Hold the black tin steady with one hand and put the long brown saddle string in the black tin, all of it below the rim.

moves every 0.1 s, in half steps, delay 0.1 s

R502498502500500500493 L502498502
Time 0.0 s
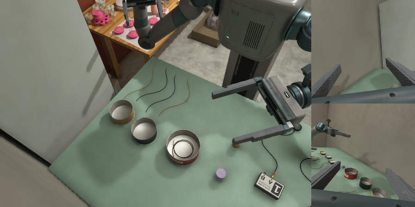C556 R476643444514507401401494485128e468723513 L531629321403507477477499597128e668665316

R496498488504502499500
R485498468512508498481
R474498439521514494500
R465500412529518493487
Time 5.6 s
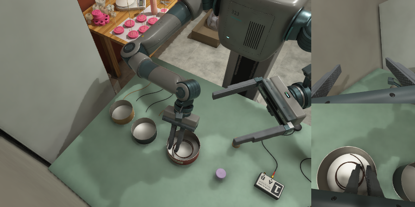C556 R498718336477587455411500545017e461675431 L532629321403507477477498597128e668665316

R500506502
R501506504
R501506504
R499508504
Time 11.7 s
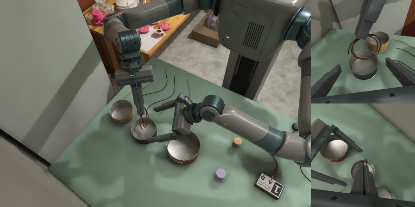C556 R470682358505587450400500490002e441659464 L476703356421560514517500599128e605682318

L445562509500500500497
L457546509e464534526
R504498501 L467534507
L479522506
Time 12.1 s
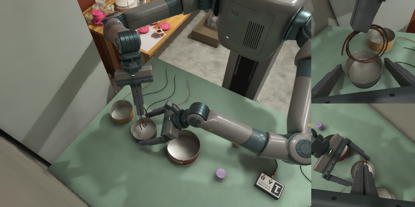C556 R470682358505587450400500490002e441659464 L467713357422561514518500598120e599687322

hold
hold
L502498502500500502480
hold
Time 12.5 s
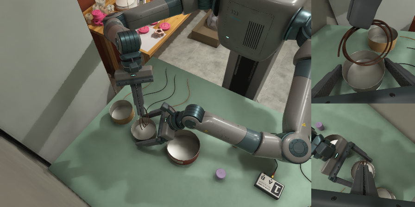C556 R470682358505587450400500490002e441659464 L464715358422560514517500598120e597688323

hold
hold
hold
L502498500500500500493
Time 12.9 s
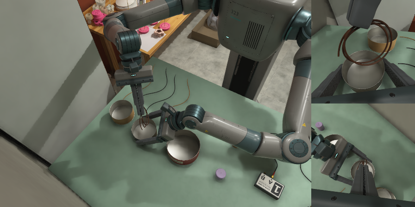C556 R470682358505587450400500490002e441659464 L464715358421560514517500598105e598688323

L502498500500500500504
hold
hold
L502498502
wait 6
R500518500
R497540496500498500500
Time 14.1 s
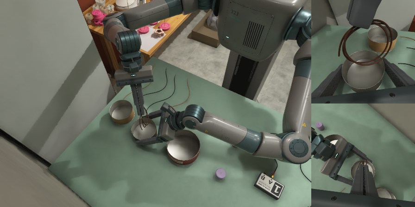C556 R470682358505587450400500490002e441659464 L464715358421560514518500598105e598688323

R493564495
R491574495498498502500
R493576497
R497570496
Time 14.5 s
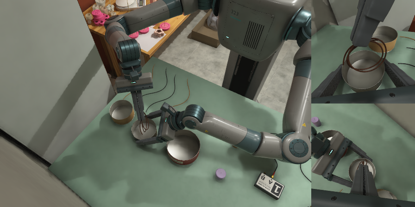C556 R469693357506586450401500489002e441665466 L464715358421560514517500598105e598688323

R496562490
R495556485
R491548479500500500500
R487546480
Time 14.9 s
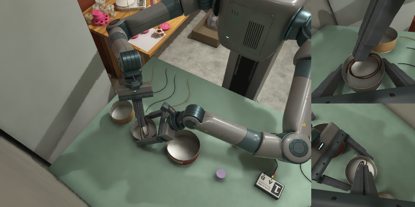C556 R468703355506586450401500489002e442671467 L464715358421560514517500598105e598688323

R481546485
R482546489
R487546494
R491542497
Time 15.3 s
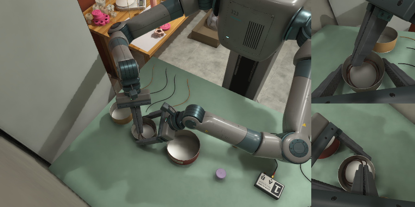C556 R464711353506587450401500489002e443675467 L464715358421560514517500598105e598688323

R498538500
R500532502500500500514
R502522502
hold
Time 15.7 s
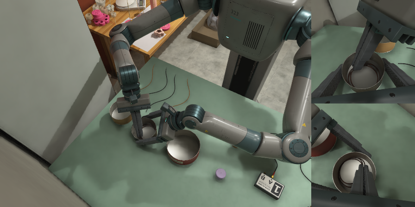C556 R464717352506586450401500489016e444678467 L464715358421560514517500598105e598688323

hold
hold
hold
R502478502
R504454501
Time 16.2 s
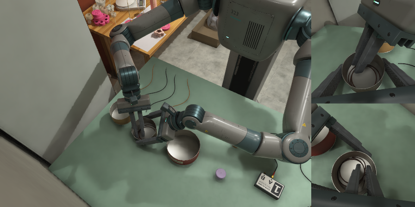C556 R464717353506587450401500489016e444678468 L464715358421560514517500598105e598688323

R505420505
R506398511500500500521
R503384528 L504498501
R497382543500500500535 L504498501498500500520
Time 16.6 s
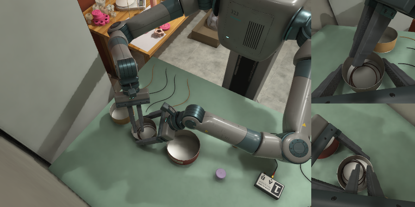C556 R464703354506586450401500489037e442671467 L464715358421560514518500598105e598688323

R493388554
R493398556500500500507 L504496501
R496418547 L512484500500500500500
R498440535 L526468496
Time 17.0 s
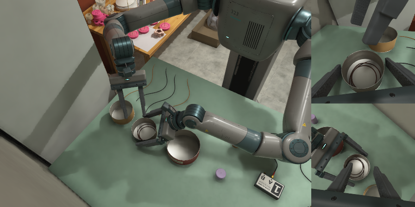C556 R463686362505586450401500489060e440662472 L465715358421560514518500598125e598688323

R501466520 L543446493
R502482510 L559428488
L569414489
L575408488
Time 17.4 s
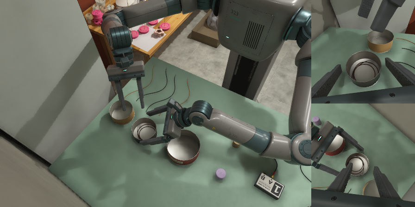C556 R462682365505586450401500489060e439660473 L473705356421560514517500599125e604682319

L573412488
L567420491
L554436493
L538454496
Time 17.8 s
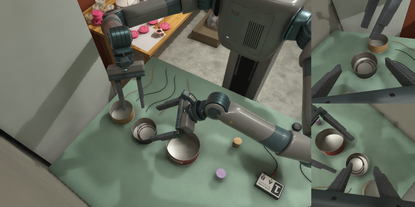C556 R462682365506586450401500489060e439660473 L484692354421560514517500598125e612674314

L522472496
L510486500
hold
hold
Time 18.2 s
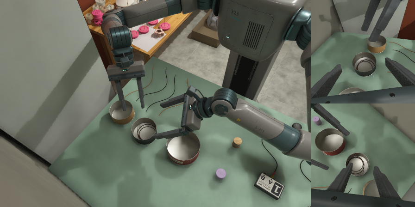C556 R462682365506586450401500489060e439660473 L486689354421560514517500598125e614672313

hold
hold
hold
hold
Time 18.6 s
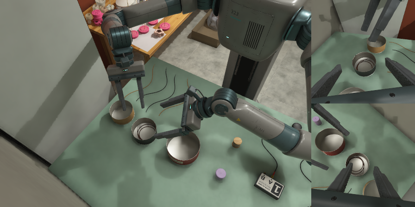C556 R463682365506586450401500489060e439660473 L486689354421560514518500598125e614672313

hold
hold
hold
hold
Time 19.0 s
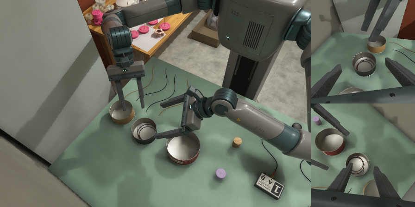C556 R463682365506586450401500489060e439660473 L486689354421560514518500598125e614672313

done
